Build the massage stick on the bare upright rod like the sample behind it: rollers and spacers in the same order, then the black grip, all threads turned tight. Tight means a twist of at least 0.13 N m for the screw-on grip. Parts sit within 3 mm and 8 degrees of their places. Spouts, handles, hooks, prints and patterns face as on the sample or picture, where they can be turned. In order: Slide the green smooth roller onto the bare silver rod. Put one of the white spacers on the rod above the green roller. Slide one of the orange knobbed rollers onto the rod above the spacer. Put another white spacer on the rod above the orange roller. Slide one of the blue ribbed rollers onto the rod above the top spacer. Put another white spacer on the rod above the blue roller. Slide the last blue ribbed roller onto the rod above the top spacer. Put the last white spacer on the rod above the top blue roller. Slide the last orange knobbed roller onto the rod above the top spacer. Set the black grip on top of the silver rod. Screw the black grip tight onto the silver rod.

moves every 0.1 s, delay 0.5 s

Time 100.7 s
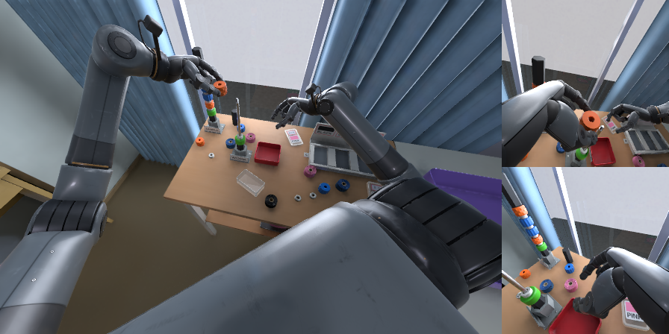C556 R524607373434573482488513598020t517521624i526572625m506544574r487540566e600595280 L477566363577563488492491401020t516479624i526431625m506455564r487458556e414582272 E473556

L518503499500500500500t503489498r500499500
L513504500
L508505500
L503506500
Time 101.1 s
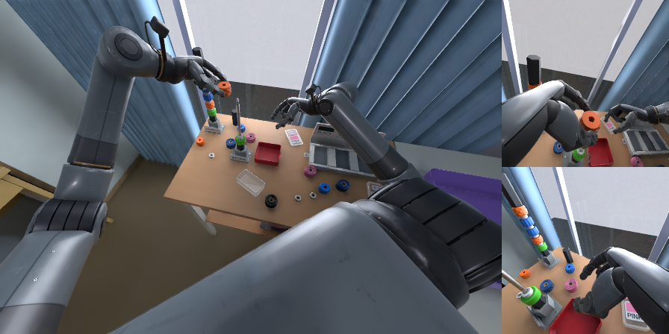C556 R524607373434573482488513598020t517521624i526572625m506544574r487540566e600595280 L481567362577563488492491401020t516479624i526431625m506455564r486458556e414582272 E473556

R499500500 L500507499
L499508499
L499510500
L500512500e496501498
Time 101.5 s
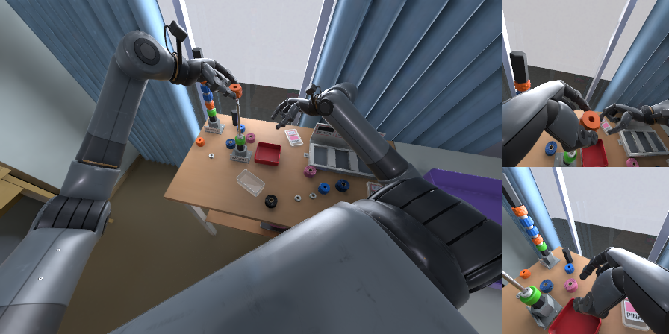C556 R525607373434573482488513598020t517521624i526572625m506544574r487540566e600595280 L488568362577563488492491401020t517480624i526431625m506455564r486457556e415581273 E473556

L500515500e493501496
L499520500e495505495
L499531500e500513492
L500541500e504518489
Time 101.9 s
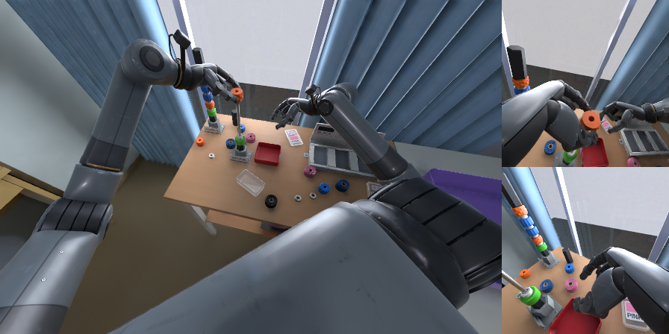C556 R524607373434573482488513598020t517521624i526572625m506544574r487540566e600595280 L488572362577563488492491401020t517480624i526431625m506455564r486457556e416583272 E473556

L500547500e506520488
L500546499e506519488
L500540499e506516490
L500532500e502509493
